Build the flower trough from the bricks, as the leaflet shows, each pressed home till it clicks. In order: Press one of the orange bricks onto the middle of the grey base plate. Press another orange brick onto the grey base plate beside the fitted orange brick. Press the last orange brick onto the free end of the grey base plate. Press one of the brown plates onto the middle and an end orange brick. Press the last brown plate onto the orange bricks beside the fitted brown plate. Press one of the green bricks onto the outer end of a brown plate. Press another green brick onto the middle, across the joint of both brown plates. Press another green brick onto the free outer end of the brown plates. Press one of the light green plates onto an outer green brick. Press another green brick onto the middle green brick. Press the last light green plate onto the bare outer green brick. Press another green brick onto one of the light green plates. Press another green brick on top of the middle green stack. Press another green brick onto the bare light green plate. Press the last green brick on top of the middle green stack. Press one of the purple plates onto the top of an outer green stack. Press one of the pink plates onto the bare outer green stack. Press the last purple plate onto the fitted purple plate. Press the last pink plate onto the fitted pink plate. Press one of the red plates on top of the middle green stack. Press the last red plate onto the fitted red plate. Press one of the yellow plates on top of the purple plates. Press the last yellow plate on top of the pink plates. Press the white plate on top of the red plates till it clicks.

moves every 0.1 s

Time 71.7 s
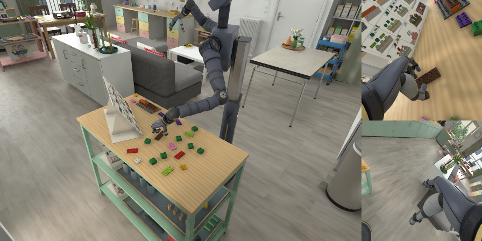C535 R495606732500600500408500539096t515488623i521606624m504606625r487607622l472604602e555599782 L473718527500600500589500454025t517481607i517425608m506456574r490460566l478461560e564658543

L501512501
L501513500
L500510500
hold
hold
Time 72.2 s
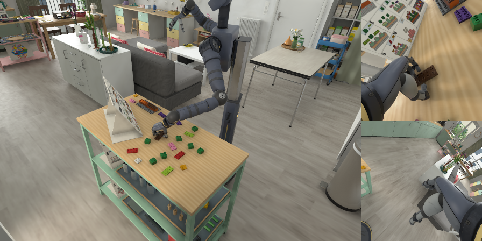C535 R495606732500600500408500539096t515488623i521606624m504606625r487607622l472604602e555599782 L473723527500600500589500454025t517481607i517425608m506456574r490460566l478461560e564660545

hold
Lt500496500i500505500
hold
Li500505500
Li500505500
Lt501497500i501505500
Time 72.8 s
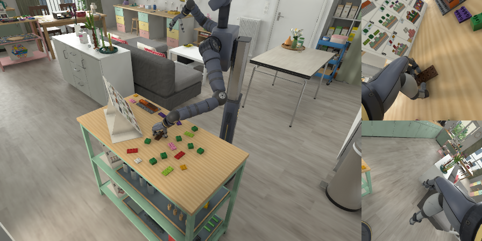C535 R495606732500600500408500539096t515488623i521606624m504606625r487607622l472604602e555599782 L473723527500600500589500454018t517477607i517431608m506456574r490460566l478461560e564660545

Li501505500
Lt500500499i500502499
Lt500496497i501505497m500500498r500499498l500500498
Lt500494498i501506497m500500497r500500497l501500497
Lt500495498i501505498m500500497r500500497
Lm500500497r500500497l501500498
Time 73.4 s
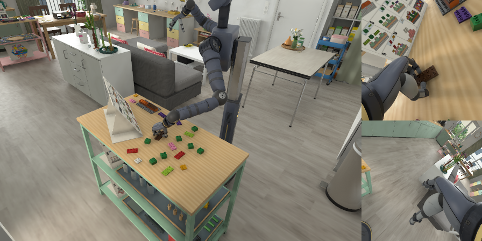C535 R495606732500600500408500539096t515488623i521606624m504606625r487607622l472604602e555599782 L473723527500600500589500454015t517475607i517433608m506456571r490460563l479461557e564660544

Lt500495498i501507497m500500497r500500497l500500498
Li501508497m500500497r500500497l500500498
Lt500494497m500500497l500499498
Lt500493497i501509496m500500497r499499498l500499498
L500499500
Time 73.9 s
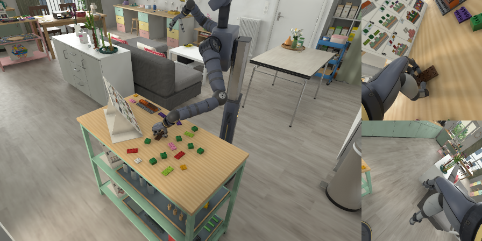C535 R495606732500600500408500539096t515488623i521606624m504606625r487607622l472604602e555599782 L473723527500600500589500454015t517475607i517433608m506456566r490459559l479460554e564660544

L500495500t500492497i502510496m500499498r500499498l500499498
L500488500
L499480501t500489496i502513495m500499498r500499498
L495473506500497500500
L490468513500493500500
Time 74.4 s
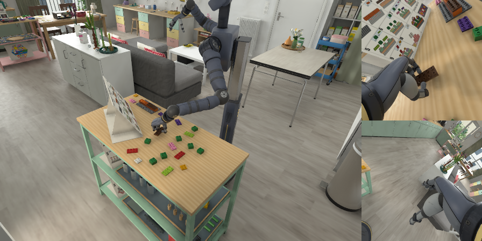C535 R495606732500600500408500539096t515488623i521606624m504606625r487607622l472604602e555599782 L472713529500600500590500457016t517475607i517433608m506455563r490458557l478459552e565658543

L484467521500490500500m500500499r500499499l500499499
L477467529500488500500
L472470535500487500500
L469474537500486500500
L468478539501485500500e473510503
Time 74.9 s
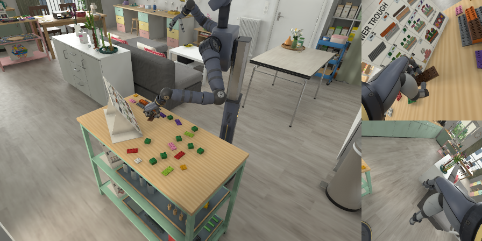C535 R495606732500600500408500539096t515488623i521606624m504606625r487607622l472604602e555599782 L459699543500600499597500476016t517475607i517434608m506455563r490457556l478458551e561657541

L468480541501484500500e468512506
L469483543500484500500e464512508
L472486545500484500500
L477491548501483500500
L482496551500482500500
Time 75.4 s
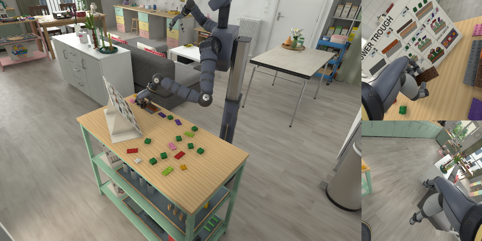C535 R495606732500600500408500539096t515488623i521606624m504606625r487607622l472604602e555599782 L442690570501600500600499510016t517475607i517434608m506455563r490457556l478458551e542664546

L487501553500482500500
L490505553500481501500
L493508553500481501500
L495510553500481500500
L496512552500481500500
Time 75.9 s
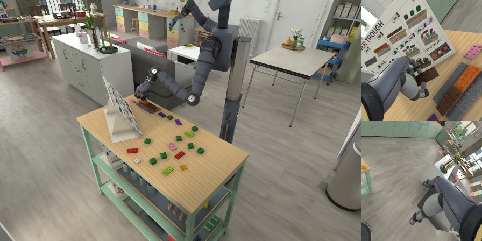C535 R495606732500600500408500539096t515488623i521606624m504606625r487607622l472604602e555599782 L438694595500600500591500541016t517475607i517434608m506455563r490457556l478458551e524675566

L496515551500481500500
L496518548500482500500
L497522544500483500500
L498525536500486500500
L498527524500490500500
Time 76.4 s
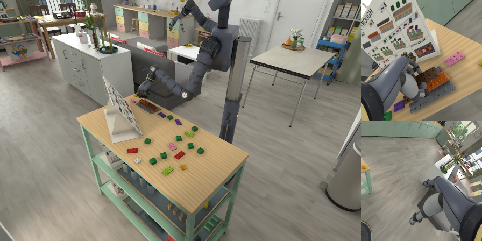C535 R495606732500600500408500539096t515488623i521606624m504606625r487607622l472604602e555599782 L435706621500600500572500569016t517475608i517434608m506455563r490457556l478458551e517681592

L499525513500494500500
L500520504
L500513500
L500506499
hold
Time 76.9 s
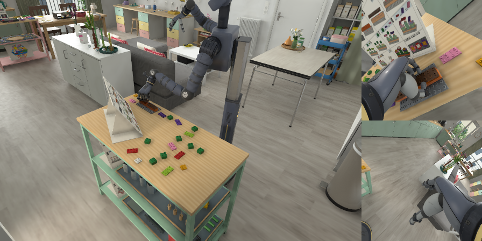C535 R495606732500600500408500538096t515488623i521606624m504606625r487607622l472604602e555599782 L435713623500600500570500571016t517475608i517434608m506455563r490457556l478458551e518682596

hold
L501501499504500503500
L501502499508500507500
L502503499509500508500
L502502499508500507500e514503488
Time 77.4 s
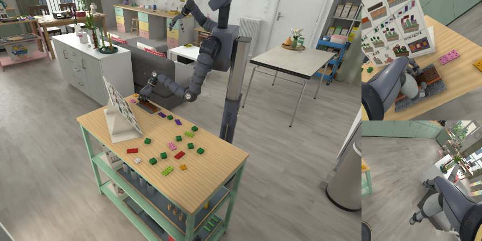C535 R495606732500600500408500539096t515488623i521606624m504606625r487607622l472604602e555599782 L435714623491599510570499571016t517475608i517434608m506455563r490457556l478458551e523684594

L501502499505500505500
L500501500
hold
hold
L500501500
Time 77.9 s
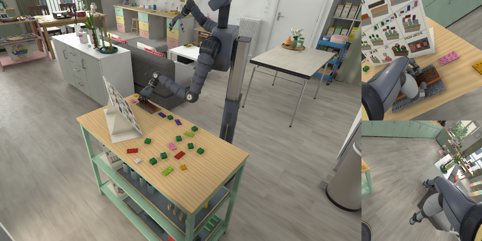C535 R495606732500600500408500539096t515488623i521606624m504606625r487607622l472604602e555599782 L435714623488598513570499571016t517475608i517434608m506455563r490457556l478458551e525684591

hold
L500502499
L500502499
L501502500
L501501501
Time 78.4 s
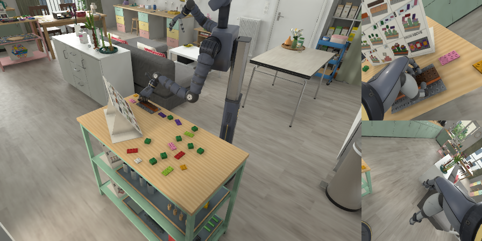C535 R495606732500600500408500539096t515488623i521606624m504606625r487607622l472604602e555599782 L435715623488598513570499571016t517475608i517434608m506455563r490457556l478458551e525684591

L500501501
L499501501
L499502500
L500502500
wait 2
Lt500494497i501507497
L500500500t500499500i500501500
L500499500t500502500i500499500
L500496500t500503500i500497500
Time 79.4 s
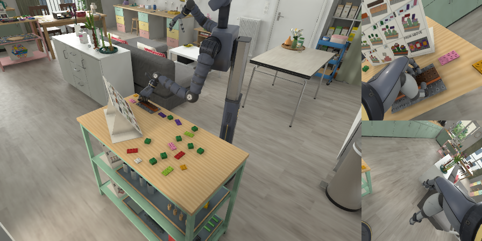C535 R495606732500600500408500539096t515488623i521606624m504606625r487607622l472604602e555599782 L435715623488598513570499571017t517476607i517433608m506455563r490457556l478458551e525684592

L500493500501501500500t499505500i499495500
L500492499t500502500i500495500m500501505r500501504l500500502
L500494499500500500500t500500499i500497499m500502507l501502505
Li500499499m500502508r500503505l501503504
Lm500500506r500501505l500502504
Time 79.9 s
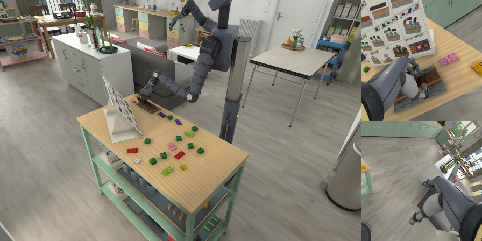C535 R495606732500600500408500539096t515488623i521606624m504606625r487607622l472604602e555599782 L435712623488598514570499571021t517479607i517428608m506457571r490460561l479460555e525684591

Lr500501505l500500503
Lt500496500i500504500m500499503r500500504l500500504
L501499500t501495500i501505500
Li501505500
Li500505500
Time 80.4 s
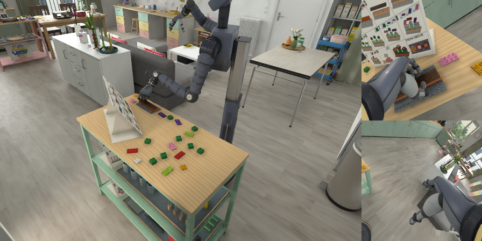C535 R495606732500600500408500539096t515488623i521606624m504606625r487607622l472604602e555599782 L435712623488598514570499571014t517474607i518433608m506456574r490460566l478461560e525684591

Lt500498500i500505500
L500501500t500498500i501505500
L500502500t500497500i501505500
L500504500t500497500i500505500
L500506500t500496500i500505500
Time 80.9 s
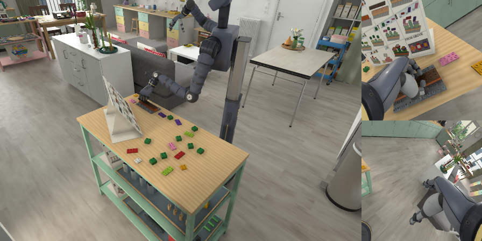C535 R495606732500600500408500539096t515488623i521606624m504606625r487607622l472604602e555599782 L435713623488598514570499571007t517470607i518440608m507456574r490460566l478461560e525684591

L500509500t500496500i500505500
L501512500t500496500i501505500
L502517500t500497500i500504501
L502524500t500497500i500503501
L502528500t499497501i500503501
